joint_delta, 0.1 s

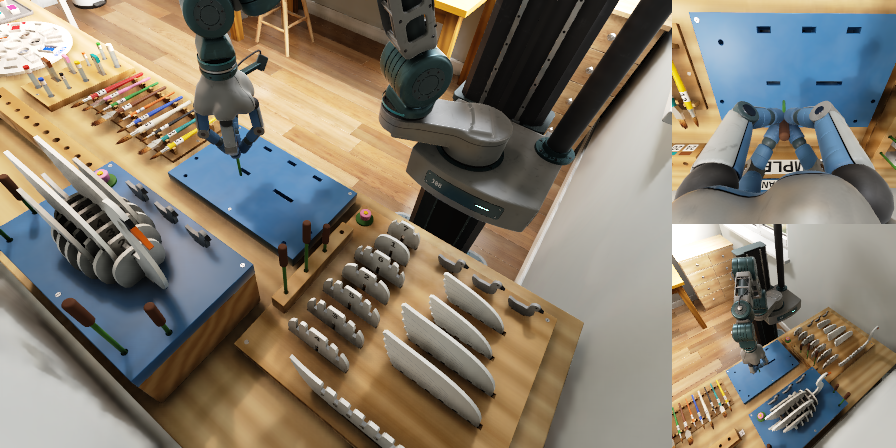R joints 65 -30 15 101 -1 65 -78, 441 -357 983, 0 1 -100, 71 71 1, 8, tips 0 -13 156, 13 0 156, 0 14 156, -13 0 156. Torso joints 583. Base. Camera 802 110 1491, -52 -31 -80, -59 81 7

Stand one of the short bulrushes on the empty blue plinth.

R509553588382507526433492t500508496i487500493m500487493r512500493 B500500500
